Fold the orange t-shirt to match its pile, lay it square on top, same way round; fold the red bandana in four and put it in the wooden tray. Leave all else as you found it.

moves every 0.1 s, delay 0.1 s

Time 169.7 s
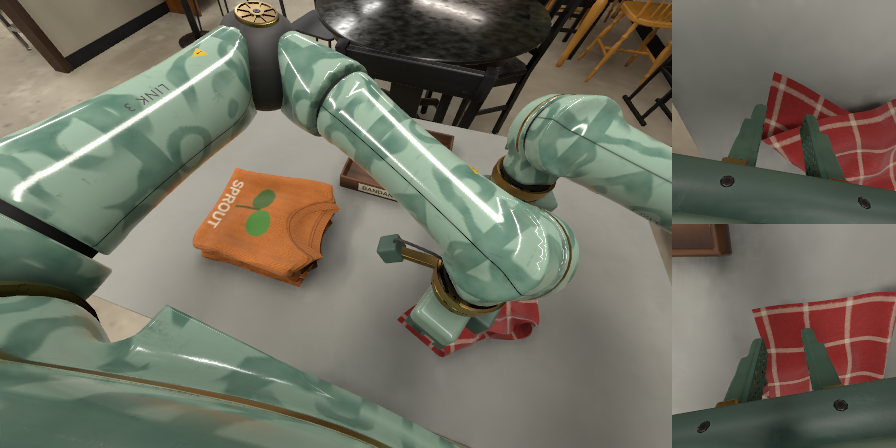C557 R560602307500600500599500487034e611553256 L533602274500600500569500573034e482535322

hold
hold
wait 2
R500506502 L499506502
R500512503 L499512503
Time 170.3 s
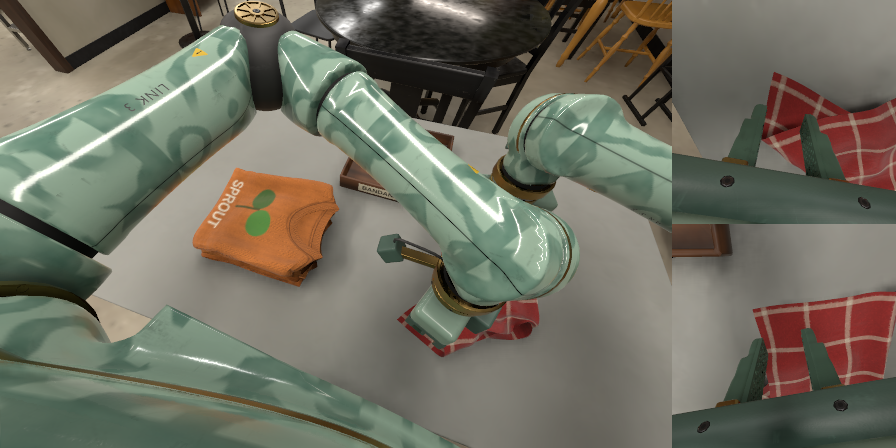C557 R560602307500600500599500487034e611553256 L533602274500600500569500573034e482535322

R500515503500501500500 L498514504
R500514503 L498514503
R500514503 L498514503
R500514503500501500500 L498513503
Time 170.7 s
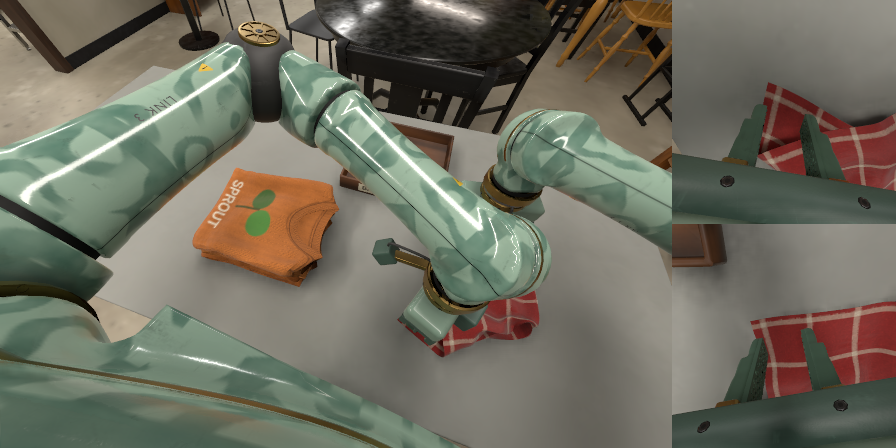C557 R560607308500600500599500486034e610557256 L533608276500600500569500573034e480539323

R500510501 L499510502
R500506500 L499507500
R500504499 L500504499
R500504500 L500504500
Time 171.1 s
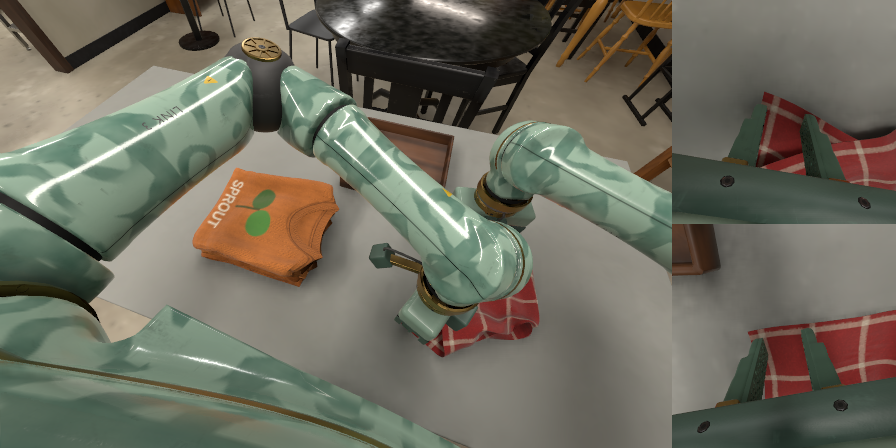C557 R560612309500600500599500485034e609560256 L532612277500600500569500573034e480543323

R500504500 L500504500
R499504500 L500504500
R499504499 L500504499
R500504499 L499504499
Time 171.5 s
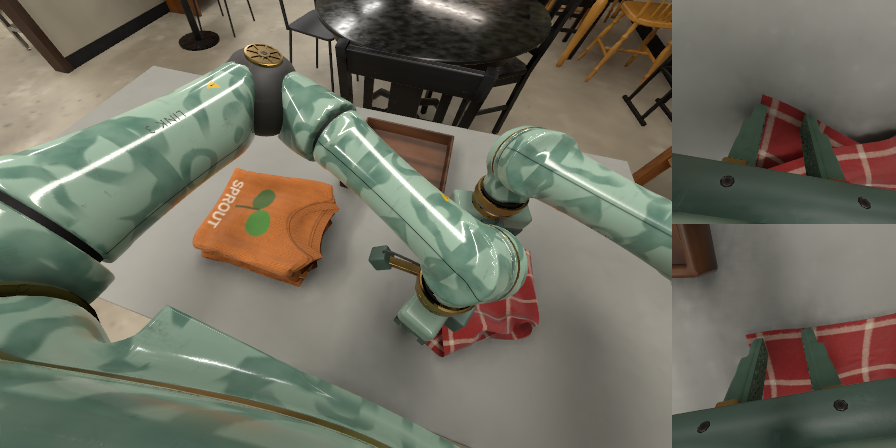C557 R560614309500600500599500485034e609561256 L532614277500600500569500573034e480544323

hold
R500503499
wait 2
R500503499500500500496 L499504499500500500495
hold
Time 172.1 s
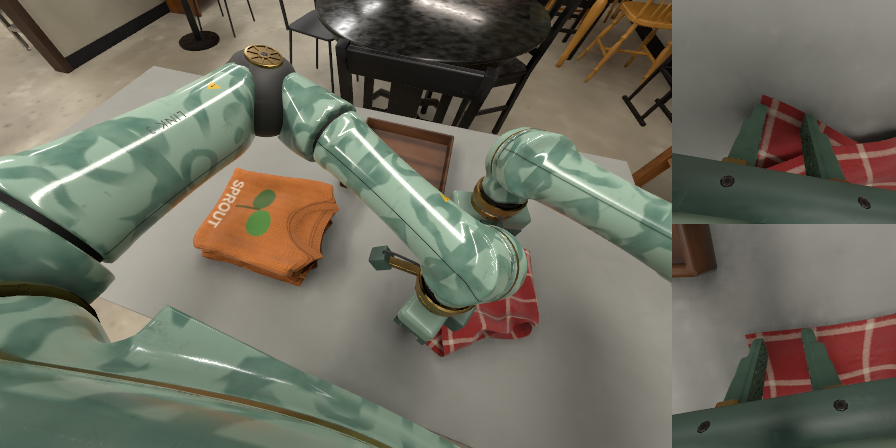C557 R560614309500600500599500485034e609561256 L532614277500600500569500573034e480544323

L500504500
hold
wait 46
R500503500500500501495 L500504500500500500496
hold
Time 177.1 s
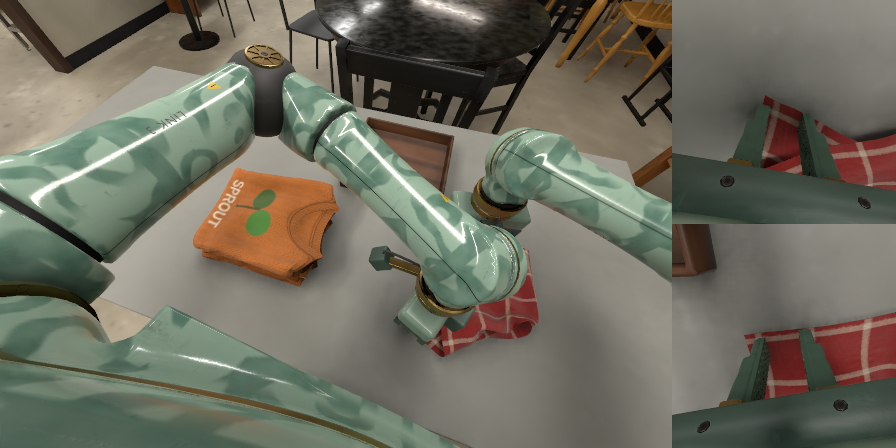C557 R560614309501600500599499485029e609561256 L532614277500600500569500573026e480544323

hold
hold
R500503499500500500496 L500504500500500500496
hold
hold
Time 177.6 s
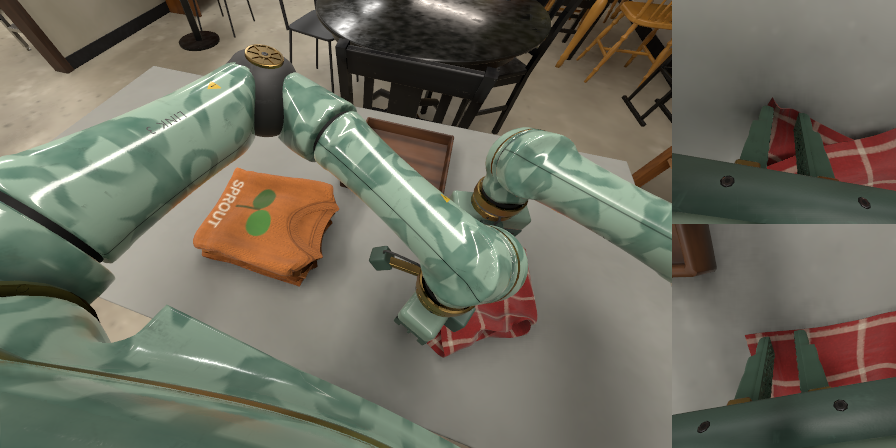C557 R560614309500600500599500485021e609561256 L532614277500600500569500573022e480544323

hold
R500503500499500501495 L499504500500500500495
hold
hold
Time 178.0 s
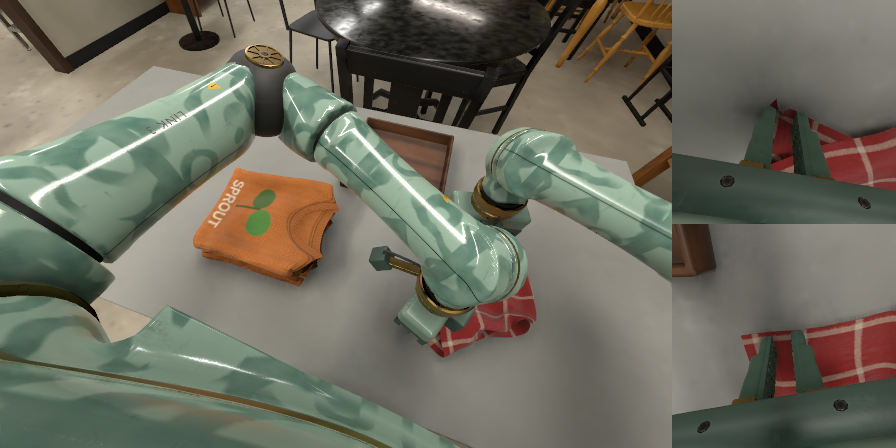C557 R560614309500600500599500485016e609561256 L532614277500600500569500573017e480544323

hold
R500503499500500500496 L500504500500500500495
hold
hold
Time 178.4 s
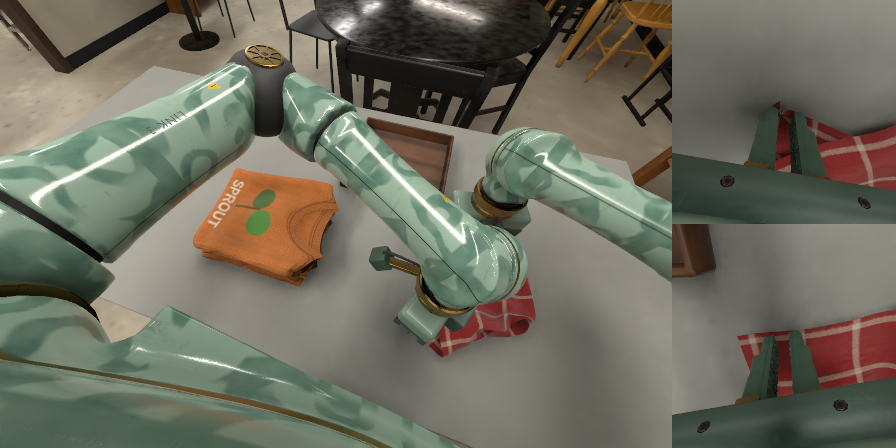C557 R561614309500600500599500485013e609561256 L532614277500600500569500572013e480544323

hold
R499503500500500501497 L499504500500500500496
R499503500500500501505
hold
R500503499500500500500
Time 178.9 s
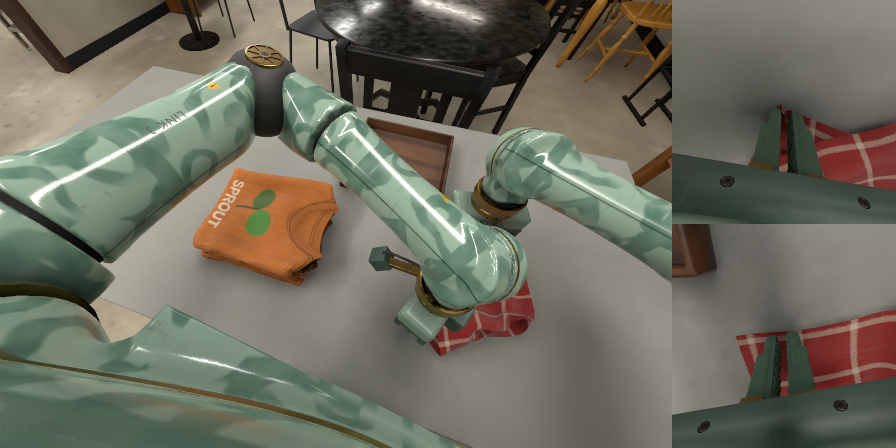C557 R560614309500600500599500485008e609561256 L532614277500600500569500572009e480544323

R500503499500500500506 L499504500500500500497
hold
L499504500500500500505
hold
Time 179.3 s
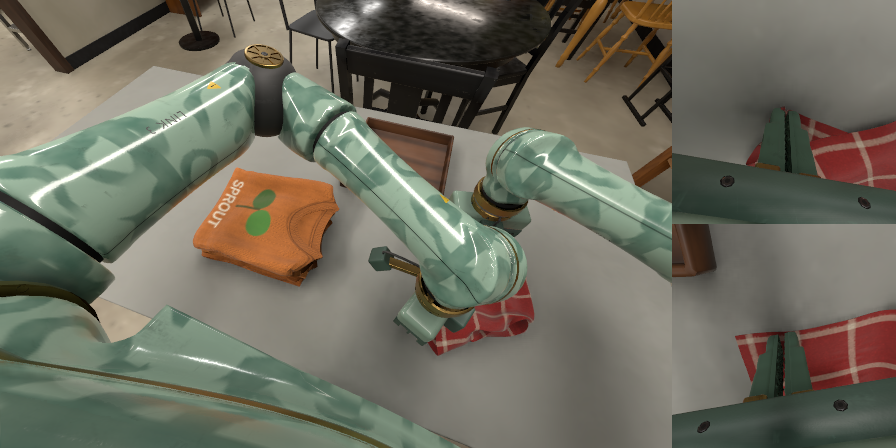C557 R560614309500600500599500485004e609561256 L532614277500600501569499572002e480544323

R500503500500500500490 L500504500500500500495
hold
hold
hold
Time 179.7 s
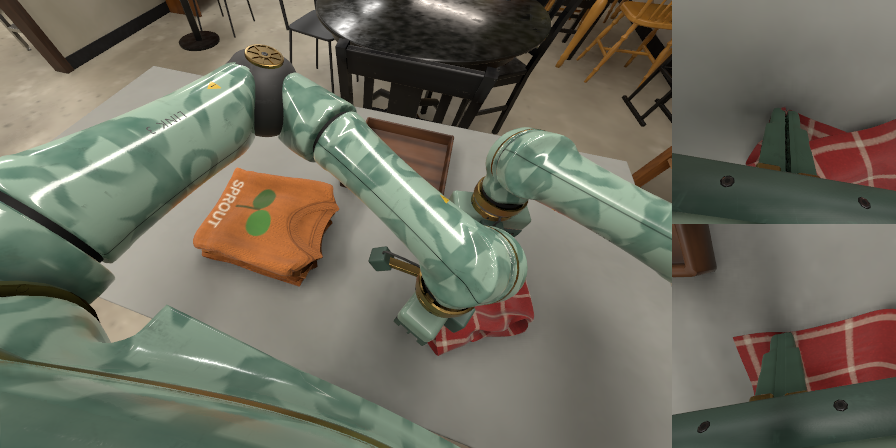C557 R561614309500600500599500485000e609561256 L532614277501600501569499572002e480544323

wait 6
R500499499
R500495499
R500492500 L499504500
R499491500500500500515
R498494500
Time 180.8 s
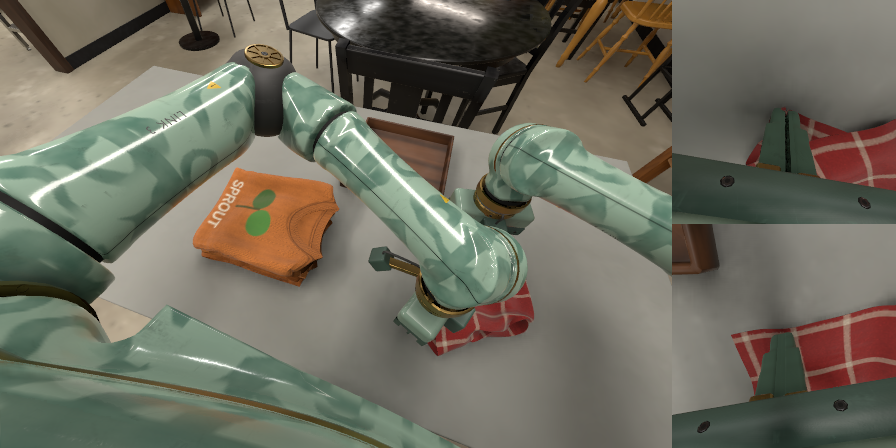C557 R560612309500600500599500485000e609560256 L532614277501600501569499572002e480544323

R496497500499500499531
R495499500
R496500500499500498515
R496500500
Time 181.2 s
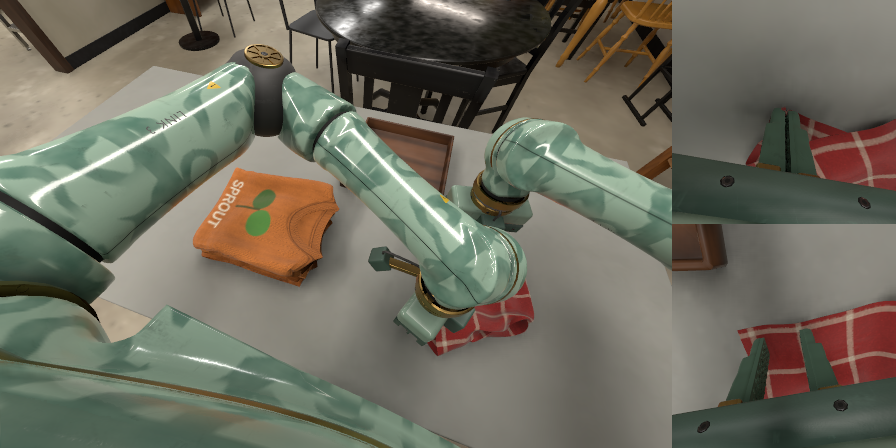C557 R559611309501600499599499485044e608559257 L532614277501600500569499572002e480544323

R496500500
R497502500500500499500
R499504500
R500505500
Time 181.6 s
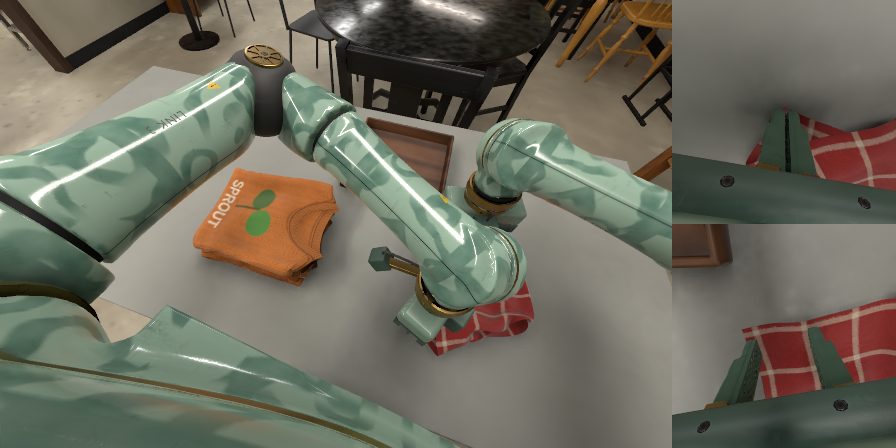C557 R558612309503600499599497485046e607558259 L532614277501600501569499572002e480544323

R500505499
R500505499
R500505500
R500504500
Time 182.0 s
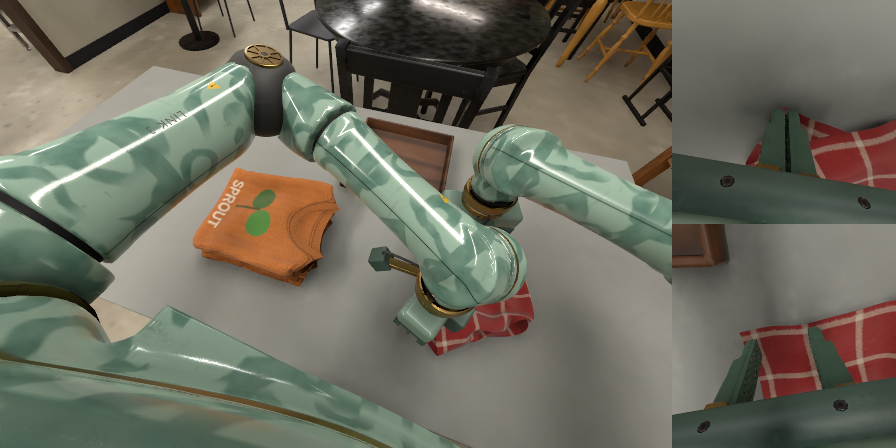C557 R558614309503600499599497485046e607560258 L532614277501600501569499572002e480544323

R500504500
hold
hold
R500503500500500500495
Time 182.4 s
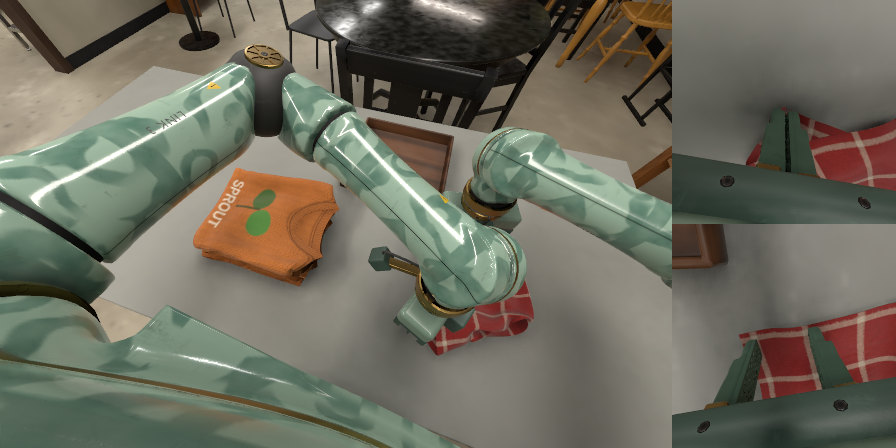C557 R558614309503600499599497485046e607560258 L532614277501600501569499572002e480544323

R499503500
hold
hold
R500503499499500499495
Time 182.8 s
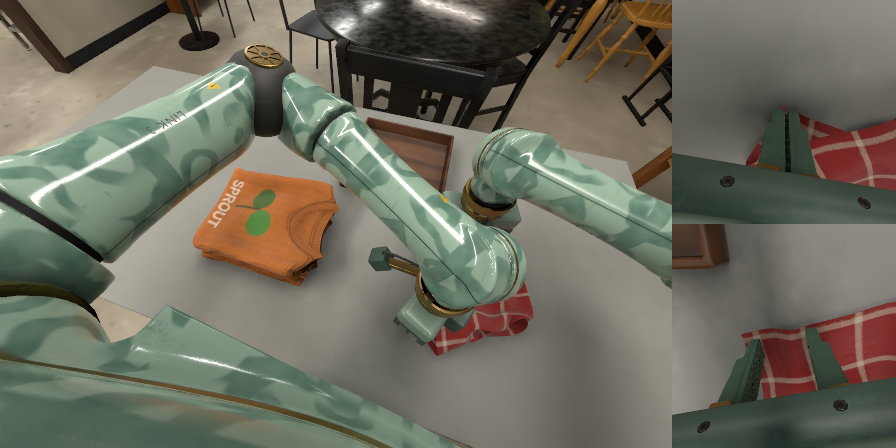C557 R557614309503600499599497485041e607561258 L532614277501600501569499572002e480544323

R499503500
hold
hold
R500503499500500500495
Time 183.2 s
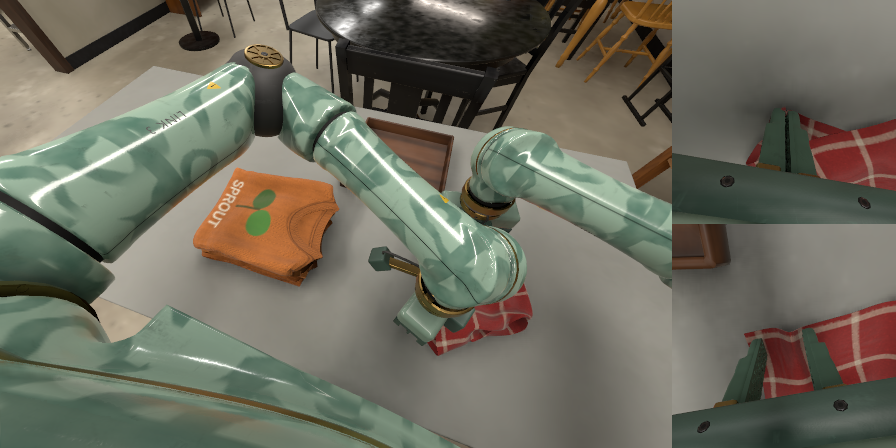C557 R557614309503600499599497485036e606560259 L532614277501600501569499572002e480544323

R499503500e499506499
hold
hold
R499503499500500499496
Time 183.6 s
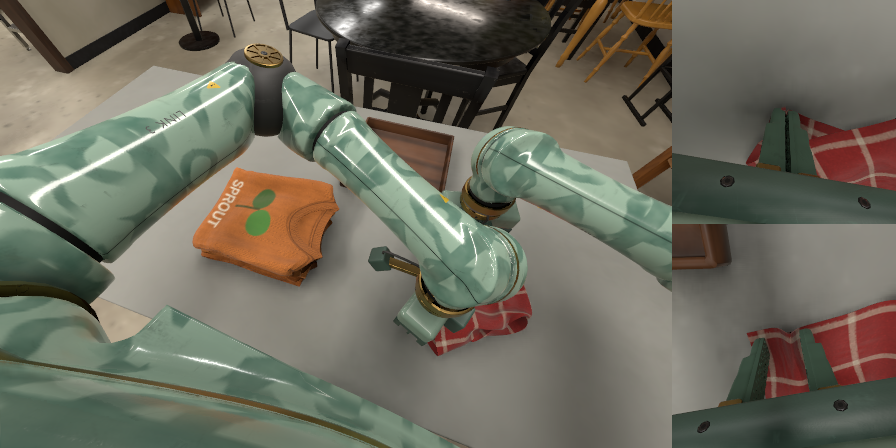C557 R557614309503600499599497485031e606561258 L532614277501600501569499572002e480544323

hold
R499503500499500500500
hold
R499503500500500500495
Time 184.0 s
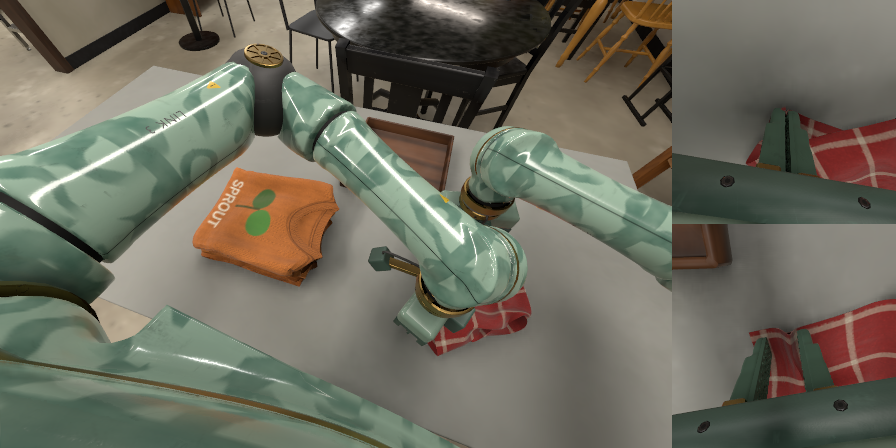C557 R557614309503600499599497485027e606561259 L532614277501600501569499572002e480544323

hold
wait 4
R499503500499500500495
hold
hold
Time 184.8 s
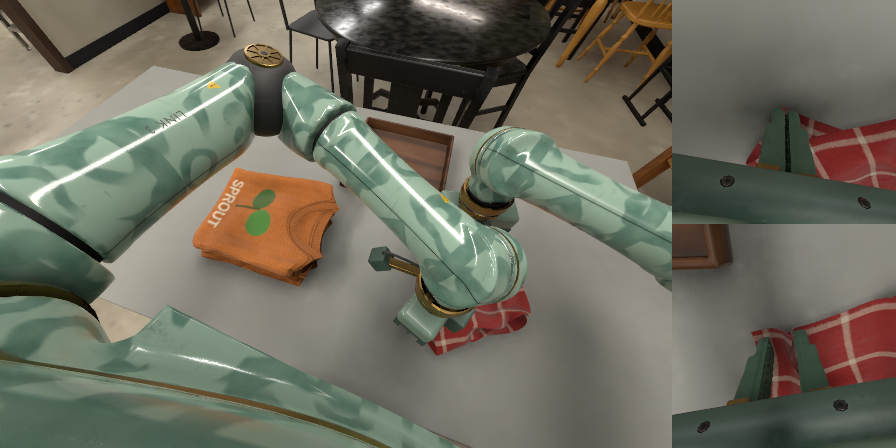C557 R557614310503600499599497485022e606561259 L532614277501600501569499572002e480544323

hold
R499503499500500500496
hold
hold
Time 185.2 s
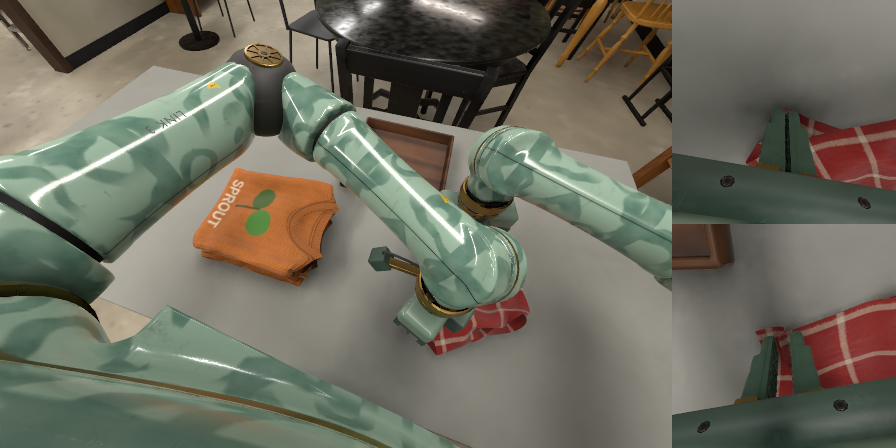C557 R557614310503600499599497485014e606561259 L532614277501600501569499572002e480544323

hold
R499503499500500500496
hold
R499503500500500500497
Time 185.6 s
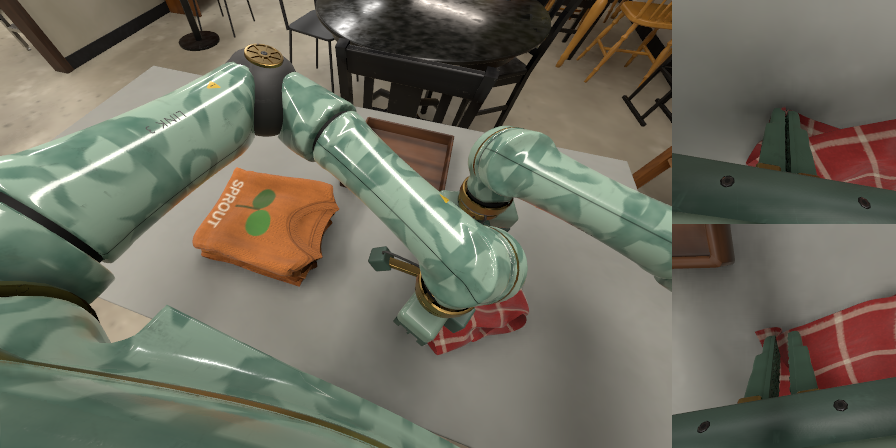C557 R557614309503600499599496485010e606561259 L532614277501600501569499572002e480544323

hold
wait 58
R499499500500501501500 L499500500
R500495500500502502500 L498496500499499501500
R500491500500502502495 L498492501
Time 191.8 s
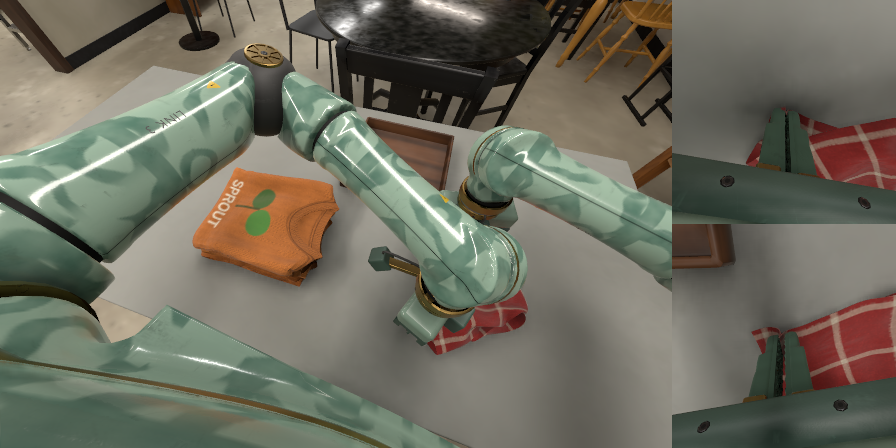C557 R556614309503600499599497485004e606561259 L532614277500600501569499572002e480544323

R501489499501502502500 L498490500500499500500
R501488500501503501500 L499489500
R502489500500504501500 L498489500500499500500
R504487499500506501500 L497487502500498500500
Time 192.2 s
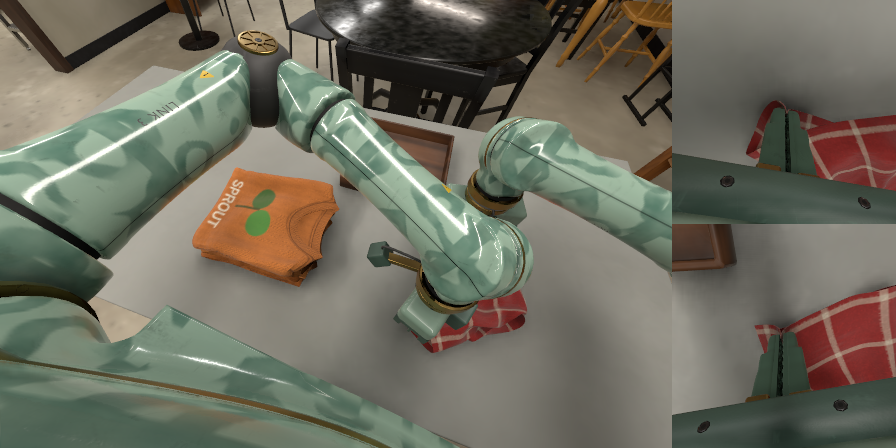C557 R557610309501600500598499481002e607559258 L532610277500600500568500573002e479541323

R506484498500509501500 L496483504500498500500
R508482498500512500500 L496481505500498500500
R508483498500512500500 L496481506500498500500
R508483498500512500500 L496482506500497500500
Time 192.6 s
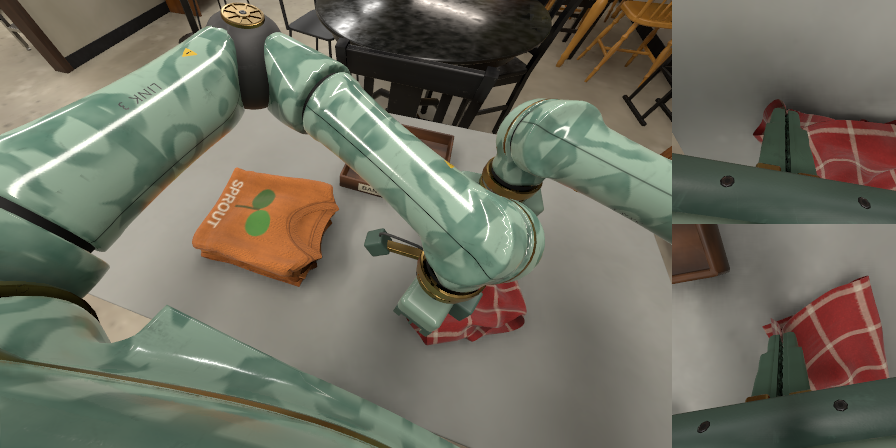C557 R559604309500600500595500469002e610554257 L530604278500600500566500575002e477535325

R508483498499512500500 L496481506e492489503
R509482498499512500500 L496481506500498500500
R508484498500511500500 L496483505500498500500
R504490499500507500500 L498489503
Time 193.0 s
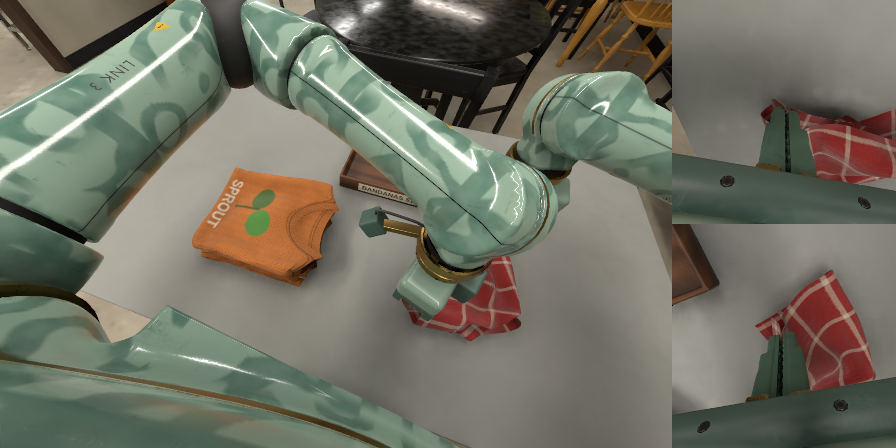C557 R562597308500600500589500455002e613547256 L529597281501600500564500577002e474530326

R501496499 L499496501500499501500
hold
hold
hold
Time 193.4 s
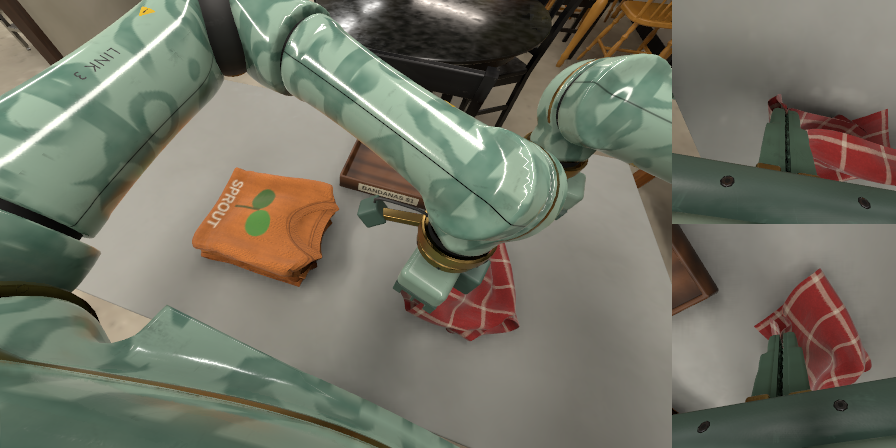C557 R564594308500600500585500448002e613545256 L528593282500600500562500578002e473527326

hold
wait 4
R505492499500507500500 L498492506500498500500
R509485498500514500500 L497484512500497500500
R511481497500516500500 L497479516500497500500
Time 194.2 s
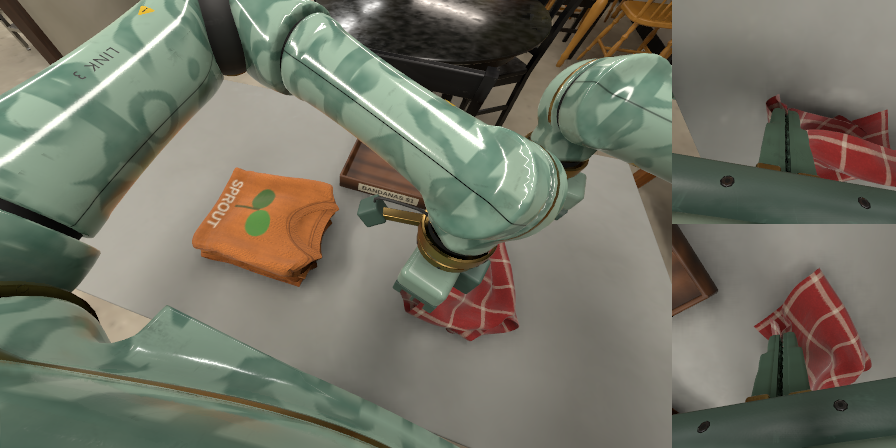C557 R564594308500600500585500447002e614544255 L528593282500600500562500578002e472527326

R511481497500516500500 L497480515500497500500
R511481497500517500500 L497480516500496500500
R510481497500517500500 L497480516500496500500
R511481497499516500500 L497480515500497500500
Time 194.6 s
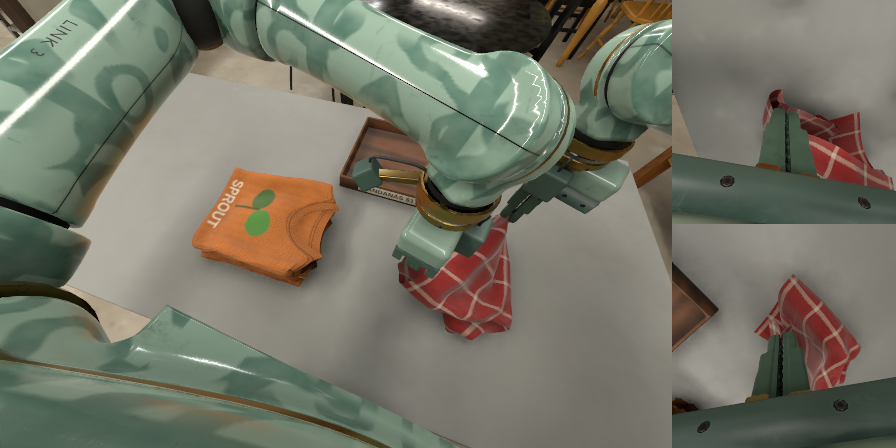C557 R569586307499600500570501429002e617537252 L527585289500600500558500581002e466521327

R511481497499516500500 L497480515501497500500
R511481497500516499500 L497481516501496500500
R511481497500516499500 L497481516500496500500
R510481497500516500500 L496480516500497500500
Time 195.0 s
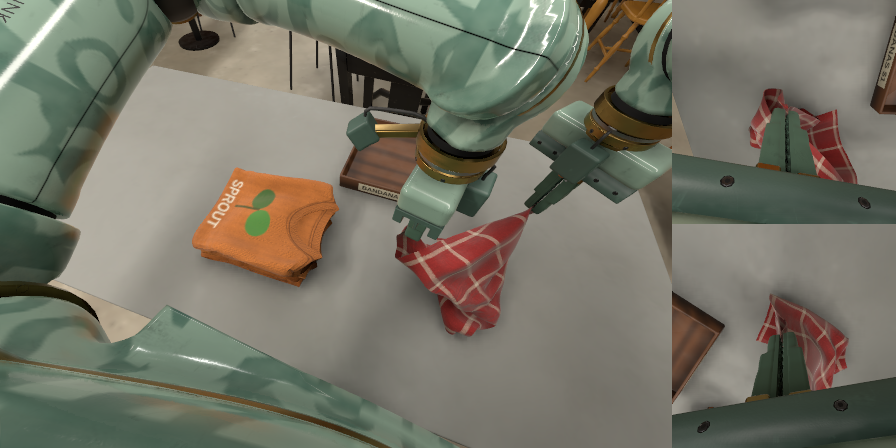C557 R574577306500600500549500413002e619530249 L526576296500600500553500585002e461515327

R511482498500517500500 L496480516500497500500
R511482497500516500500 L497480515500496500500
R510481497500516500500 L497480515500496500500
R508481498500514500500 L498481515500496500500
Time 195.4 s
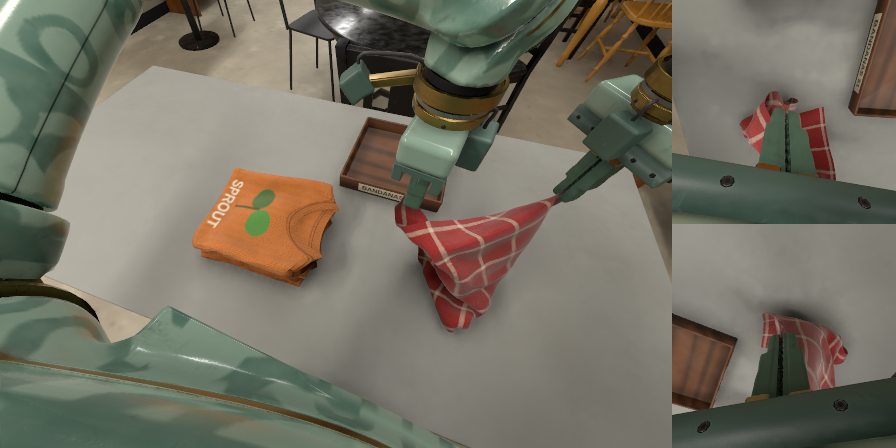C557 R579570305500600500527500404002e620523246 L524567303500600500549500587002e457511327

R506482499500512500500 L498482514501497500500
R505483498499510500500 L499482514501497500500
R504482498499510500500 L499482514500497500500
R504482498500510500500 L499482513500496500500
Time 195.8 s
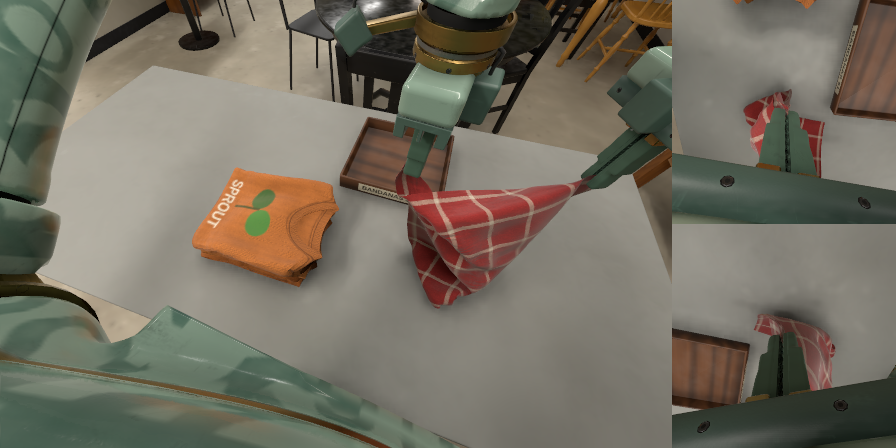C557 R582562304500600500509500400002e620517243 L524560309501600500545499589002e454506326

R504483498500510500500 L498482513
R504482498500510500500 L498482513500497501500
R504482499500511500500 L499482514500497501500
R504483499500511500500 L499482514500496500500
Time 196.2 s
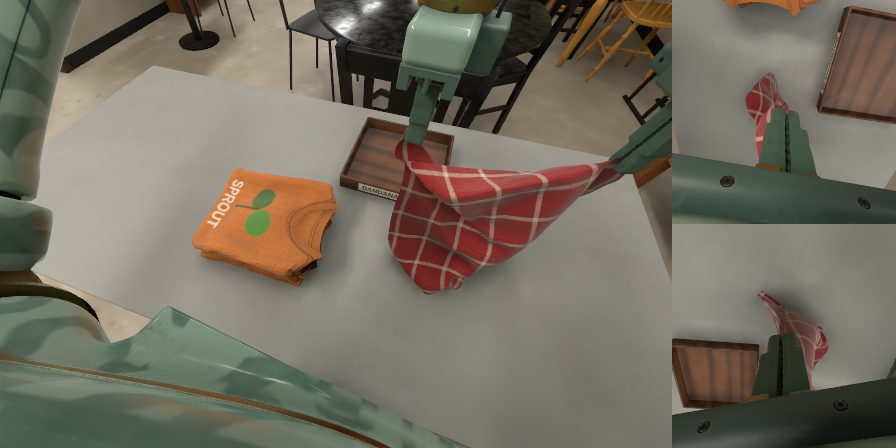C557 R583555303500600500494500400002e619512242 L523552315500600500541500591002e452503324

R504483498500510500500 L499482513501496500500
R504482498500510499500 L498482513501497500500
R504482498500510499500 L499482512500497500500
R504485499500508500500 L499485510
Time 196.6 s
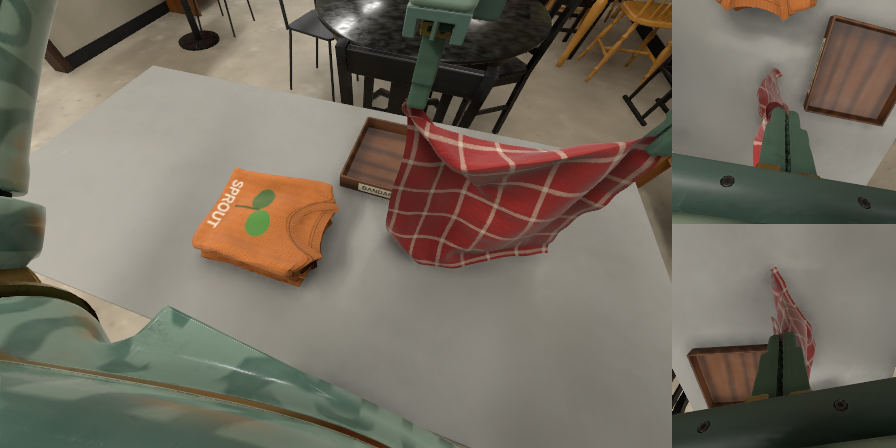C557 R585548303500600500479500402002e618506240 L523545321500600500537500593002e452499323

R503489500500505500500 L499488507
R503490500500503500500 L499488505501499500500
R502489500500503500500 L499488505
R502489500500503500500 L499488504500499500500
